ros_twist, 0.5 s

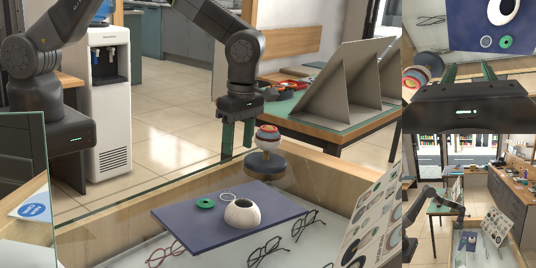R 606 252 911, 0 1 -100, 0 -100 -1, 57. Camera 1195 -416 1264, -69 64 -35, 67 74 4

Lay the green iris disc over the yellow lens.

twist: {linear: {x: 0.045, y: -0.190, z: -0.089}, angular: {x: 0.00, y: 0.00, z: 0.00}}
gripper: {position: 0.057}
